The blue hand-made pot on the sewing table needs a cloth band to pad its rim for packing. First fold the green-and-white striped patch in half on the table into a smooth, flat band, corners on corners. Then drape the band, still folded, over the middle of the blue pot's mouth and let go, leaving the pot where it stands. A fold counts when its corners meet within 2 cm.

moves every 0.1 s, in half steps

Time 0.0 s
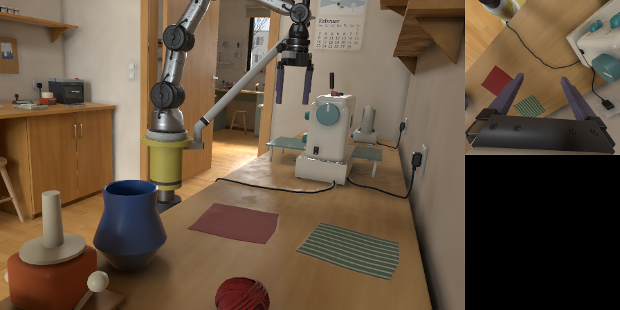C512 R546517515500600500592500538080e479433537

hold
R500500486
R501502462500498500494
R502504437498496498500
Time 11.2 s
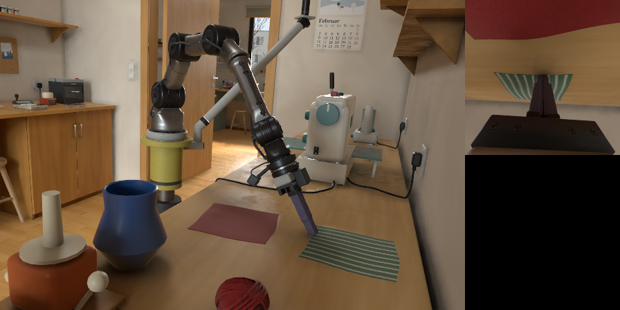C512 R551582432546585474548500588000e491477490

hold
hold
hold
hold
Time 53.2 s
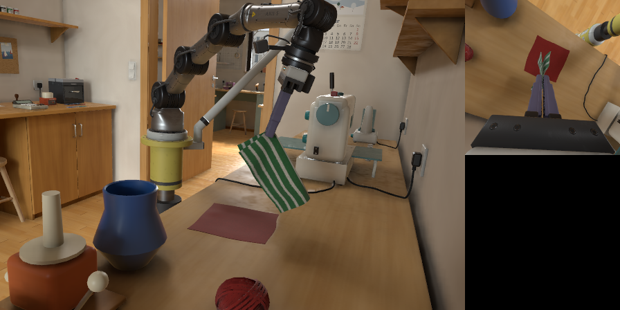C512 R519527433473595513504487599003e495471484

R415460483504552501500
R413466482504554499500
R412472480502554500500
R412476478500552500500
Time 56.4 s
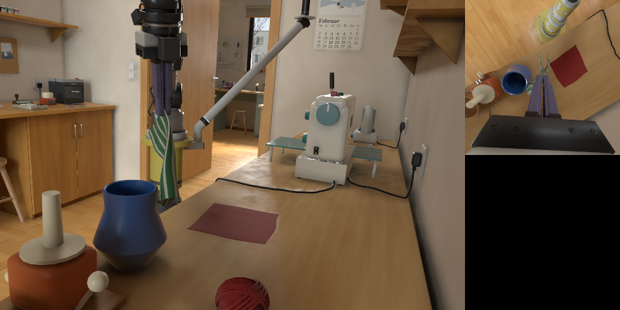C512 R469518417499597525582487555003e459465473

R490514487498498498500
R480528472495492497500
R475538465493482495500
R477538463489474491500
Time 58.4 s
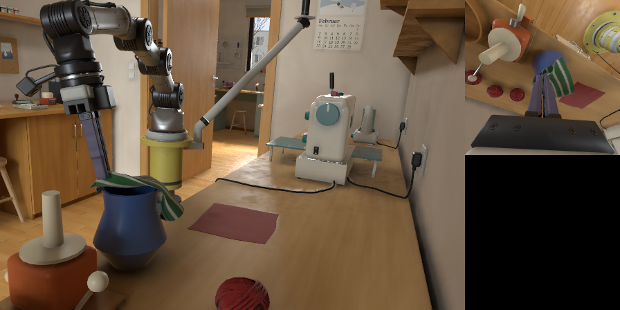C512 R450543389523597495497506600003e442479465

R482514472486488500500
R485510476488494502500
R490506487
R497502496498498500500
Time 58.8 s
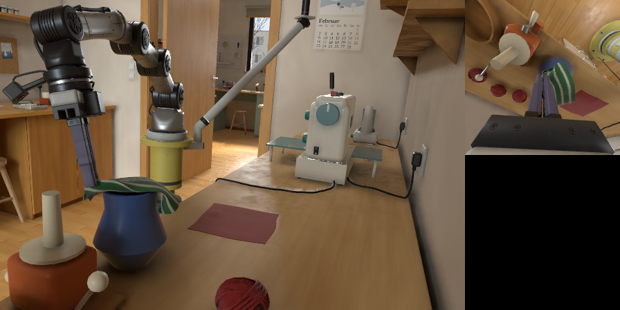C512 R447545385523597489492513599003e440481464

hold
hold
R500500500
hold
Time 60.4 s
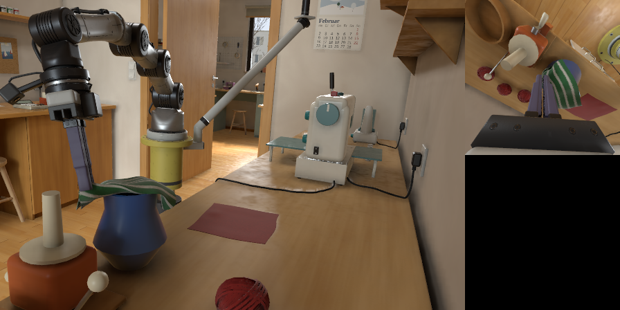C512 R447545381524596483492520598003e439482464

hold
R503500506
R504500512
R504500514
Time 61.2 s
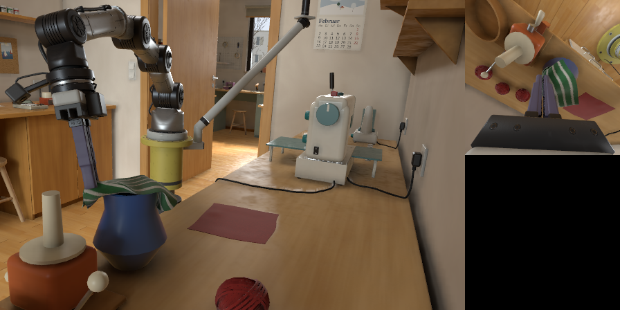C512 R448545383524596483492520598003e440478466

hold
hold
R500500500500500500512
hold
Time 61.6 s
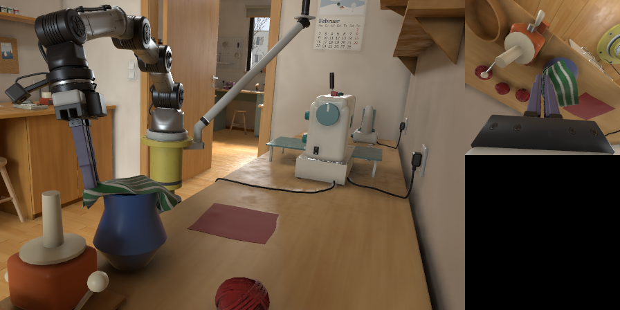C512 R448545383524596483492520598011e440478466

hold
hold
R500500498500500500516
R501496494
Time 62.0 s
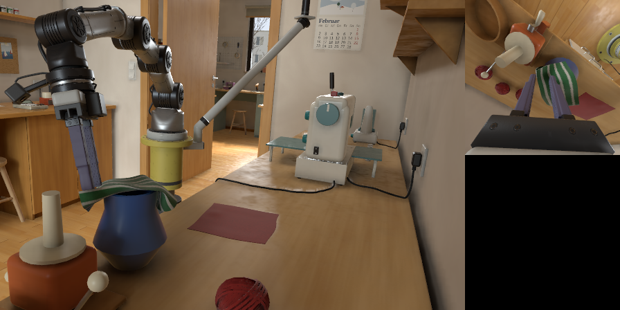C512 R448545383524596483492519598031e440478466

R503490490500500502515
R502480488498500502500
R501472492497500505521
R497462494495500507500
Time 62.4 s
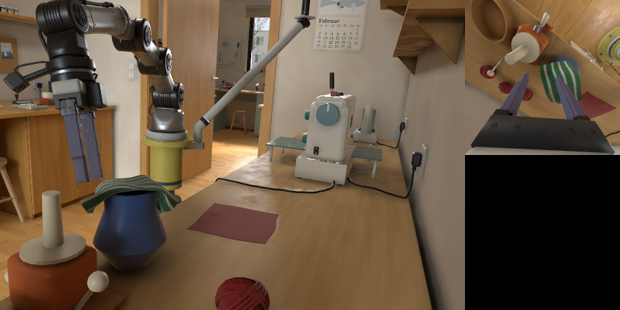C512 R449540381521596481491521597064e441479465

R494456497493500507513
R490450499493502509500
R488444502493502511500
R484440502493502511500
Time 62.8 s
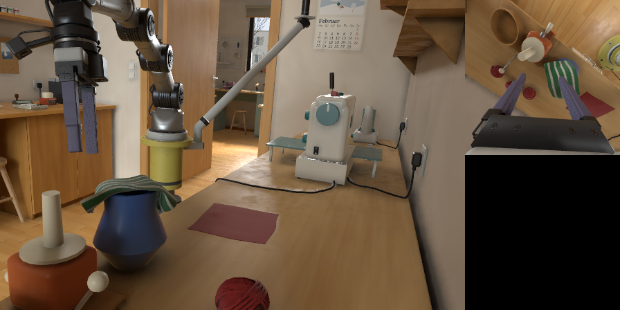C512 R446529381514596476490525596071e442473468

R482440502493502511500
R484448504493500507500
R486456504495500505500
R488464504494500503500
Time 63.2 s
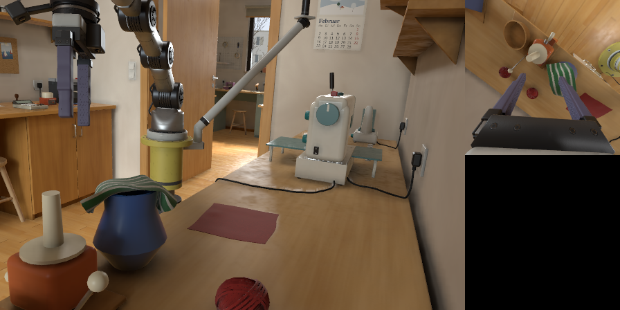C512 R443518382509595471490529595071e442467472

R492472501
R494486501
hold
hold
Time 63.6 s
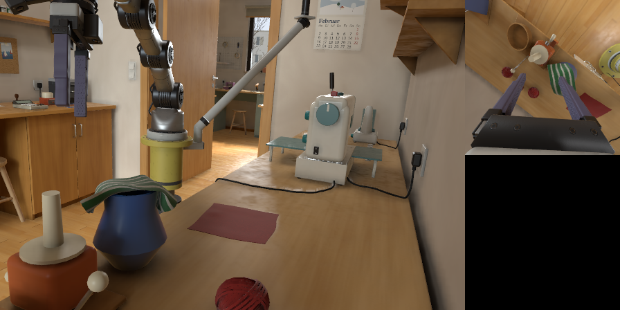C512 R442515382509595470489531595071e442466473

hold
hold
hold
hold
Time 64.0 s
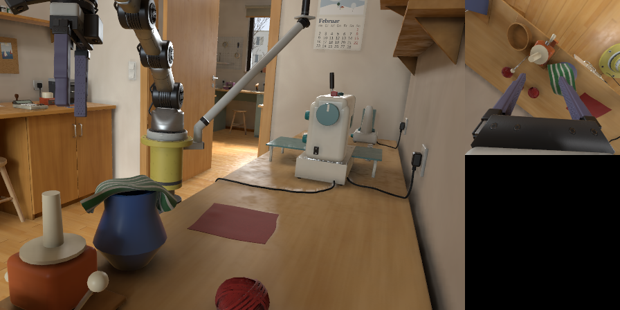C512 R442515382509595470489531595071e442466473

hold
hold
hold
hold
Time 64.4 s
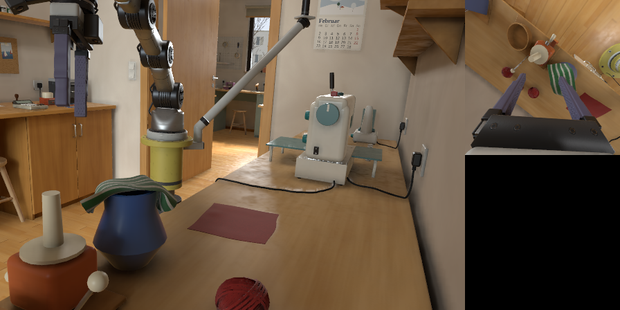C512 R442515382509595470489531595071e442466473

hold
hold
hold
hold
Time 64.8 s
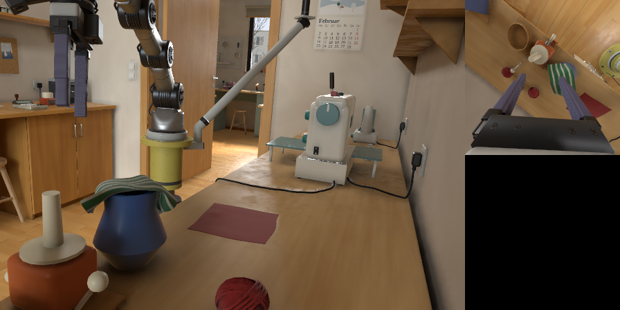C512 R442515382509595470489531595071e442466473

done
